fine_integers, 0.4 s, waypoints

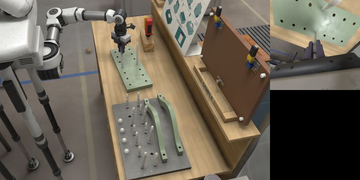R 626 232 162, 0 0 -100, 62 -78 0, 11. Camera 448 -966 1079, 15 68 -72, 98 -21 0
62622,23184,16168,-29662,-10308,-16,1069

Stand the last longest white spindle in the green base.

62632,23203,16168,-29653,-10302,-38,2769
